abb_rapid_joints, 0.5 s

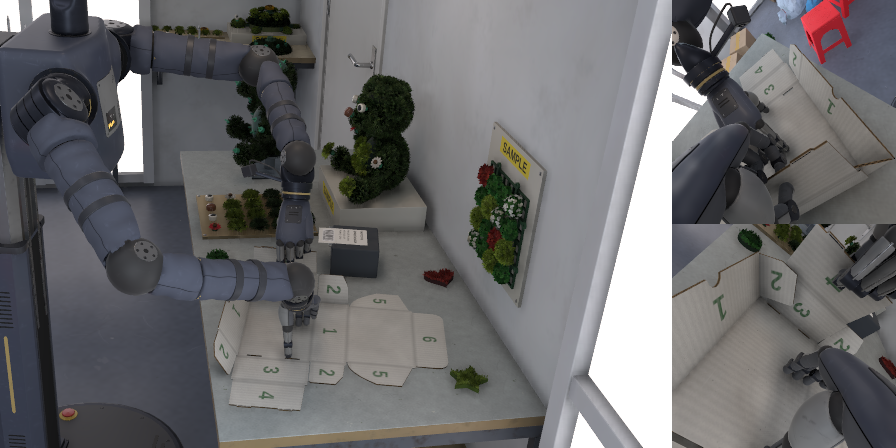R joints 46 43 -68 77 99 -55 -73, 511 -183 16, 3 3 -100, 4 100 3, 93, tips 15 -7 124, 21 101 125, 4 102 126, -12 102 122, -28 100 104. L joints 85 12 -109 83 97 -48 -23, 488 -51 116, 1 24 -97, 0 97 24, 0, tips 18 -35 108, 21 -50 104, 6 -47 62, -10 -43 56, -22 -42 51. Torso joints 772. Base. Camera 545 -1701 1038, 2 89 -45, 100 1 7
T_ROB_R: MoveAbsJ [46.3,42.7,-68.2,77.1,99.3,-55.0,-72.8], vmax, fine, tool0;
T_ROB_R: g_MoveTo 93.5;
T_ROB_R: Set_thumb [14.8,-6.8,124.4];
T_ROB_R: Set_index [20.7,101.3,125.3];
T_ROB_R: Set_middle [3.9,102.1,125.6];
T_ROB_R: Set_ring [-12.5,101.9,121.7];
T_ROB_R: Set_little [-27.7,100.5,104.4];
T_ROB_L: MoveAbsJ [84.9,11.9,-108.7,82.5,96.6,-48.1,-23.3], vmax, fine, tool0;
T_ROB_L: g_MoveTo 0.0;
T_ROB_L: Set_thumb [18.0,-35.1,107.6];
T_ROB_L: Set_index [20.9,-49.7,104.3];
T_ROB_L: Set_middle [6.3,-47.3,62.0];
T_ROB_L: Set_ring [-10.0,-43.5,56.0];
T_ROB_L: Set_little [-21.7,-41.5,50.9];
Set_torso [772.0];
Set_base [0.0,0.0,0.0];

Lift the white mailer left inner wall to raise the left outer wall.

T_ROB_R: MoveAbsJ [46.3,41.4,-69.7,75.0,97.9,-56.0,-72.9], vmax, fine, tool0;
T_ROB_R: g_MoveTo 78.5;
T_ROB_R: Set_thumb [13.8,-3.4,125.1];
T_ROB_R: Set_index [20.8,101.2,125.3];
T_ROB_R: Set_middle [7.9,95.0,127.6];
T_ROB_R: Set_ring [-12.4,102.7,121.7];
T_ROB_R: Set_little [-28.0,101.8,104.1];
T_ROB_L: MoveAbsJ [80.3,25.6,-104.4,89.0,100.3,-42.2,-34.9], vmax, fine, tool0;
T_ROB_L: g_MoveTo 8.5;
T_ROB_L: Set_thumb [17.5,-26.9,107.3];
T_ROB_L: Set_index [18.4,-60.4,106.0];
T_ROB_L: Set_middle [6.3,-46.1,64.8];
T_ROB_L: Set_ring [-10.0,-42.9,58.0];
T_ROB_L: Set_little [-21.2,-40.0,52.9];
Set_torso [770.4];
